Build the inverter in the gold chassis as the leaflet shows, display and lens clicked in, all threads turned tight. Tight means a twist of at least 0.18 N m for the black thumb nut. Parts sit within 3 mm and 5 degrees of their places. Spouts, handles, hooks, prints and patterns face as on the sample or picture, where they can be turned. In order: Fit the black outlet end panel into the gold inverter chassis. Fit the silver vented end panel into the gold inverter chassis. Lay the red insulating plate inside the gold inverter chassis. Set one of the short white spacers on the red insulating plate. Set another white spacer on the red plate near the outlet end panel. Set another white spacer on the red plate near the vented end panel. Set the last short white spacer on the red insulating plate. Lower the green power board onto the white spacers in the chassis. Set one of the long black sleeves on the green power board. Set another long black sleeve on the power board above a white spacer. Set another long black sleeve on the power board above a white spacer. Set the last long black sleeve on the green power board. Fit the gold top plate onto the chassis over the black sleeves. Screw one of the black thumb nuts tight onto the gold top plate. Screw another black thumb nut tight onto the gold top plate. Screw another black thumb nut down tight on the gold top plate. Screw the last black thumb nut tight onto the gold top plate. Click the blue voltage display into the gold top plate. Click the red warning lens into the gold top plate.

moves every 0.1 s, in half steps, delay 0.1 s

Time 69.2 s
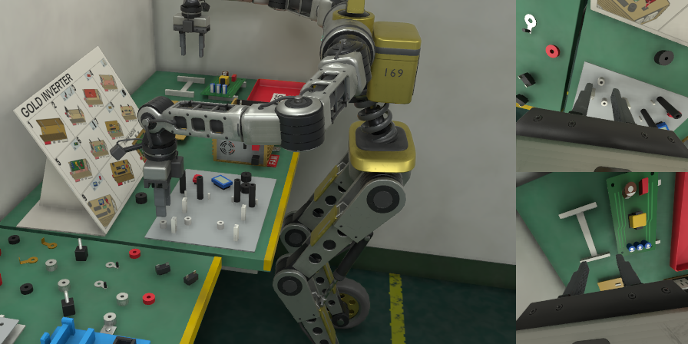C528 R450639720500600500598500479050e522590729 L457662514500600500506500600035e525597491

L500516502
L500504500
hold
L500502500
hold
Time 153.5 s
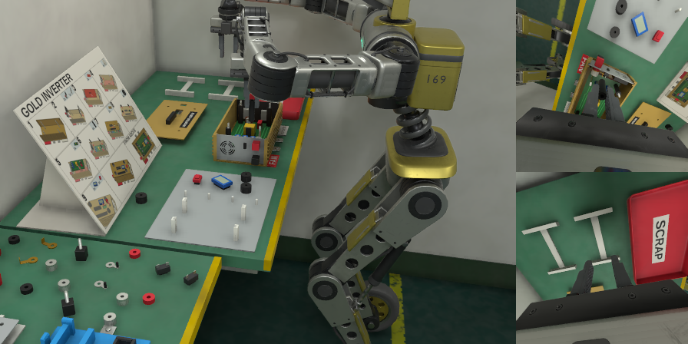C528 R480639720500600500599499484033e551591729 L505631599500600499400500506013e511587529

L521516524502520500500
L509528509500508500500
L502534502500502500500
L500524500
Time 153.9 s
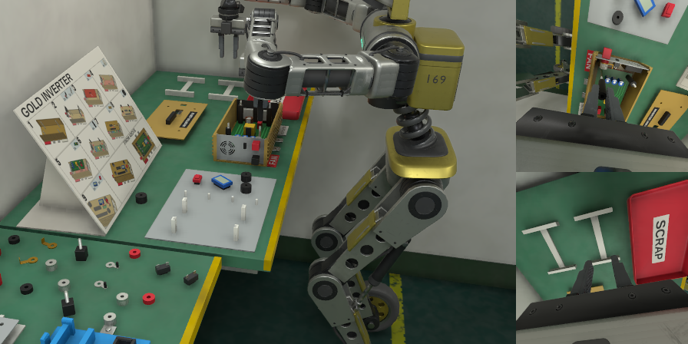C528 R480639720500600499599499484033e551591729 L508636603499600500401499516013e510589531

L500510500
L500502500
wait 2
L500502500
L500506500
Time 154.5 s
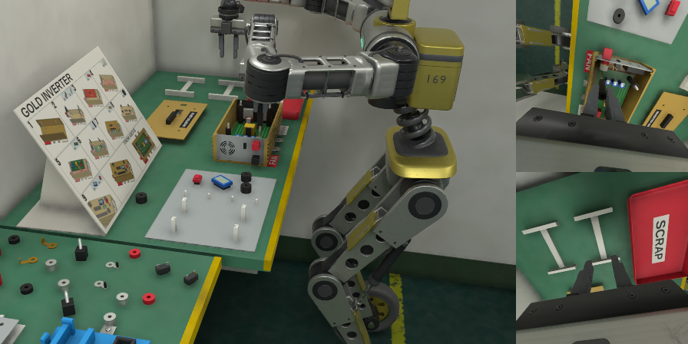C528 R480639720500600499599499484033e551591729 L508638603499600500401499516013e510590531

L500512500
L500518500
L500522500
L500522500
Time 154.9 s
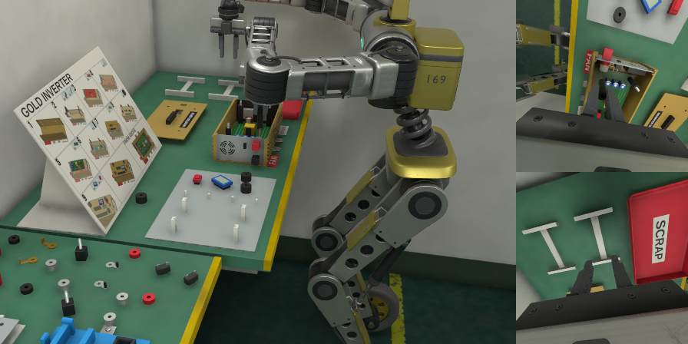C528 R480639720500600499599499484033e551591729 L508641603500600500401500516013e510592531

hold
L500504500
hold
hold
L500516500e500502500
